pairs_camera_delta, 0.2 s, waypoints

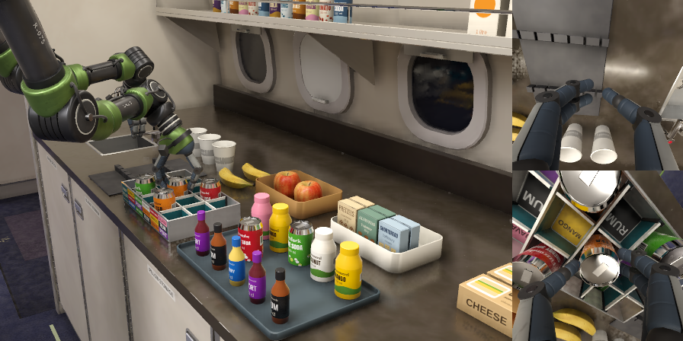R -202 36 1453, 0 95 32, -97 -8 21, 50, tips 0 -33 145, 12 35 147, -12 34 146. L -383 -123 1768, 1 95 32, -52 -27 81, 12, tips 0 15 145, 12 -14 147, -12 -14 146. Base. Camera 579, -1 -95 -32

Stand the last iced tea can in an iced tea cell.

R: position x=+0 y=-19 z=-7 grip=+8 thumb thumb_x=+0 thumb_y=-5 thumb_z=+0 index index_x=+0 index_y=+3 index_z=+0 middle middle_x=+0 middle_y=+4 middle_z=+0 | L: position x=+0 y=+0 z=+0 rotation rx=+0.1 ry=+0.0 rz=+0.1 grip=+1 thumb thumb_x=+0 thumb_y=+0 thumb_z=+0 index index_x=+0 index_y=+0 index_z=+0 middle middle_x=+0 middle_y=+0 middle_z=+0 | base forward=+0 left=+0 turn_left=+0.0
